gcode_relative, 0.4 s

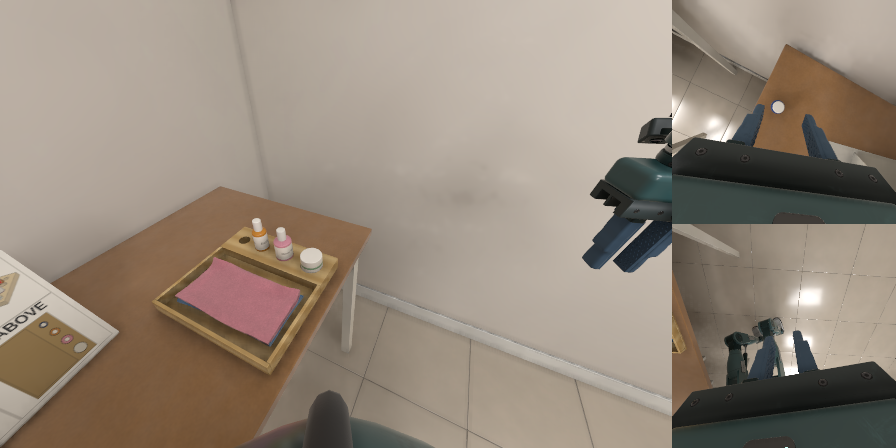R 321 -351 284, 0 1 -100, -18 -98 -1, 26. L -89 849 163, 9 40 -91, 98 -21 0, 54. Base. Camera 116 -2 503, 79 -2 -61, -2 -100 0

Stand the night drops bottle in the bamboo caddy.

T2 G91 G1 X-3.4 Y5.4 Z-9.1 A0.9 B-0.1 C0.6 S54.0
